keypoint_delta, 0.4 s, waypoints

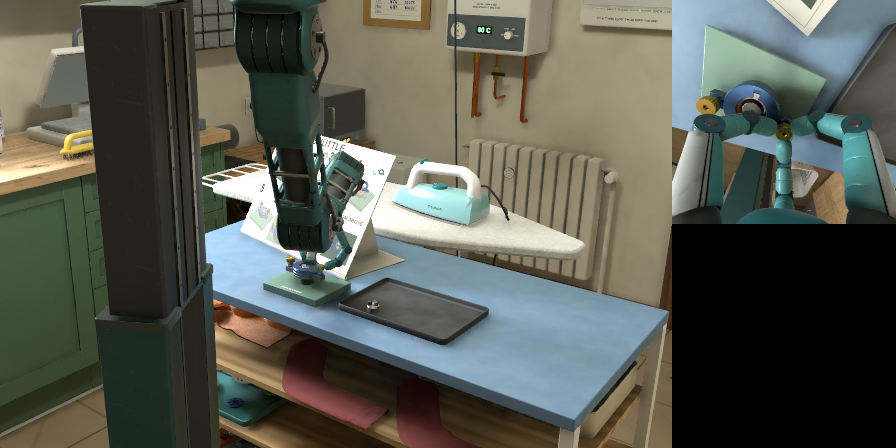R -31 632 1533, 0 100 -1, 70 0 -72, 18, tips 0 -18 135, 15 9 136, -15 8 136. Base. Camera 691, 0 32 95, 100 -1 0

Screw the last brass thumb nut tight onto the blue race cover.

R500499500495501470508501531t500500500i499500500m500500500 B500500500
